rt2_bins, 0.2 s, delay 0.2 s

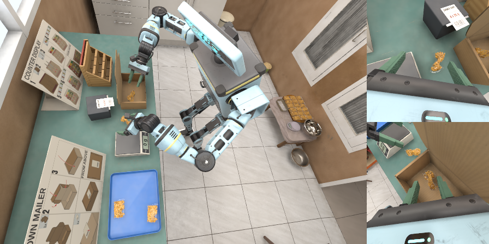R 514 -188 116, 51 49 -71, 70 -72 1, 45. L 631 43 79, 48 -52 -70, -73 -68 0, 108. Base. Camera 674 515 987, -34 -37 -87, -90 40 18

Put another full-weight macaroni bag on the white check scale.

0 128 128 128 128 128 128 151 140 167 129 128 128 156 5 128 128 128
